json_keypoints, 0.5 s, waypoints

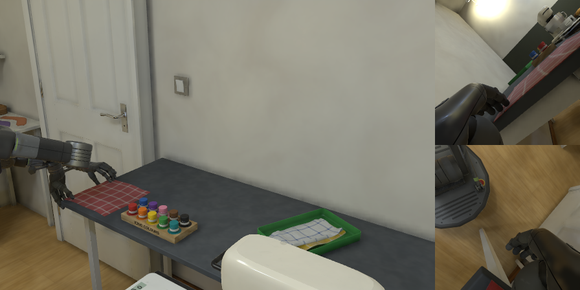R 313 71 -22, 35 -58 -73, -24 70 -67, 84, tips 15 -3 124, 21 95 126, 4 96 125, -13 96 122, -28 97 106. L 509 137 -19, 36 -59 -72, -23 69 -69, 76, tips 15 -1 124, 21 -92 126, 4 -91 126, -13 -92 122, -28 -95 107. Base. Camera -80 -1620 831, 53 77 -35, 82 -57 0
{"right": {"points": [270.6, 140.8, 65.7, 325.3, 34.5, 12.6, 300.8, 107.6, -57.2], "thumb": [15.2, -3.5, 124.3], "index": [21.1, 95.2, 125.9], "middle": [3.9, 95.8, 125.4], "ring": [-12.9, 95.9, 121.9], "little": [-27.8, 96.5, 106.4]}, "left": {"points": [465.0, 207.8, 67.3, 497.4, 169.6, -51.8, 519.7, 103.7, 13.8], "thumb": [14.9, -1.1, 124.3], "index": [21.1, -92.2, 125.6], "middle": [3.9, -91.4, 125.5], "ring": [-12.6, -92.4, 122.0], "little": [-28.0, -94.6, 107.1]}, "base": [0.0, 0.0, 0.000]}

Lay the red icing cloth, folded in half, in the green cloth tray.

{"right": {"points": [265.9, 153.2, 65.8, 318.5, 53.6, 5.8, 297.4, 115.4, -52.0], "thumb": [17.0, 18.7, 125.9], "index": [21.1, 95.4, 125.9], "middle": [3.9, 95.7, 125.4], "ring": [-12.8, 95.2, 121.1], "little": [-27.6, 96.0, 106.8]}, "left": {"points": [461.1, 219.8, 63.5, 494.6, 177.8, -51.2, 513.9, 121.6, 3.4], "thumb": [15.0, -1.0, 124.3], "index": [20.4, -80.2, 125.7], "middle": [4.9, -87.3, 125.5], "ring": [-12.6, -92.6, 122.0], "little": [-27.9, -94.6, 107.1]}, "base": [0.1, -0.1, 0.000]}
